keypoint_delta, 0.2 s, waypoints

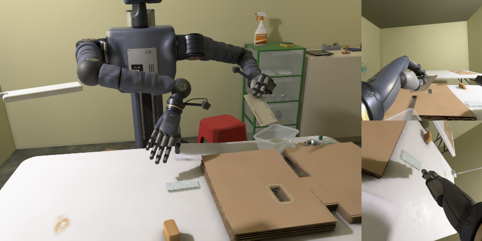R -65 496 987, -25 96 12, -20 7 -98, 30, tips 55 104 75, 27 143 97, 4 153 102, -17 145 98, -40 124 84. L 256 335 1085, -39 41 -83, -40 74 55, 0, tips 15 -41 124, 24 -52 125, 7 -53 125, -11 -42 56, -22 -42 51. Camera 550, -1 36 93, 100 3 0

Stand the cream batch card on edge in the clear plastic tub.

R516509496501503487503500496i501500500m500500500r500500500l500499501 L519492504497515511505514503t501491497i499505498m500504498r500500500l500500500
